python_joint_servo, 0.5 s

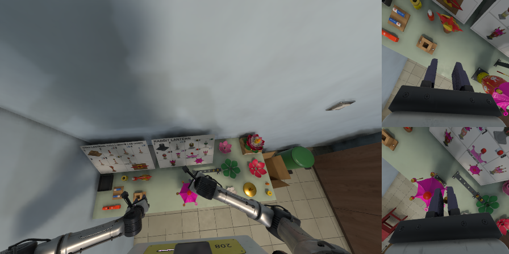R joints -1 24 -60 120 7 -77 9, 236 -17 295, 22 30 -93, 82 -58 1, 12. L joints -6 57 -75 122 -18 -73 -69, 147 280 240, 38 16 -91, 39 -92 0, 34. Torso joints 732. Base. Camera 219 -3 1057, 40 -2 -91, -6 -100 0
right.servo_j([-0.024, 0.411, -1.041, 2.102, 0.120, -1.351, 0.152])
right.gripper.move(0.012)
left.servo_j([-0.105, 0.989, -1.313, 2.133, -0.315, -1.267, -1.202])
left.gripper.move(0.034)
torso.move(0.732)
base.move(0.000, 0.000, 0.000)

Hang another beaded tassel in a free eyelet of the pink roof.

right.servo_j([-0.034, 0.408, -1.043, 2.058, 0.109, -1.305, 0.155])
right.gripper.move(0.008)
